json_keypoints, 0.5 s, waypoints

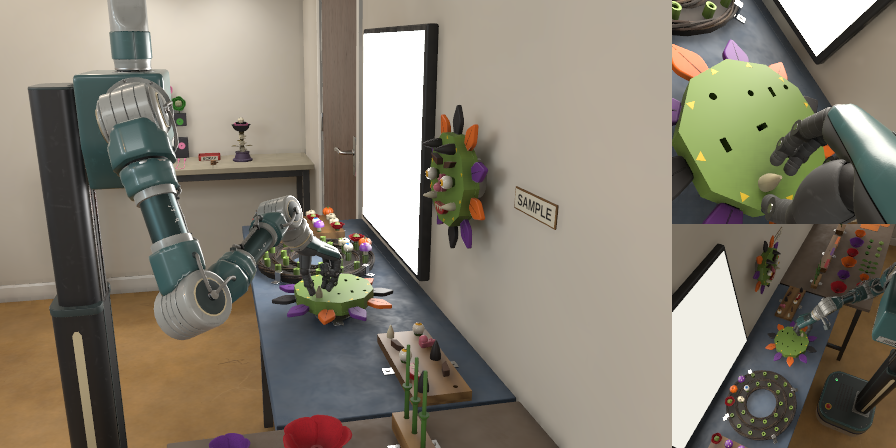R 409 -4 96, 3 0 -100, 87 49 3, 25, tips 15 27 125, 24 67 125, 6 67 125, -10 41 61, -22 40 55. Base. Camera 198 -1295 626, 18 94 -28, 98 -19 -1
{"arm": {"points": [405.4, -3.8, 215.6, 389.4, -14.8, 95.1, 428.8, 7.3, 96.3], "thumb": [14.7, 26.8, 124.7], "index": [23.8, 67.2, 125.4], "middle": [5.8, 66.7, 125.0], "ring": [-10.2, 41.2, 60.9], "little": [-22.1, 39.9, 55.0]}, "base": [0.0, 0.0, 0.000]}

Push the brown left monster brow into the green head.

{"arm": {"points": [459.1, -83.1, 237.0, 439.5, -90.2, 116.7, 482.6, -75.7, 117.4], "thumb": [14.8, 26.5, 124.7], "index": [23.5, 66.9, 125.3], "middle": [5.8, 66.9, 125.0], "ring": [-10.2, 41.0, 64.1], "little": [-21.0, 39.6, 58.2]}, "base": [0.0, 0.1, 0.000]}
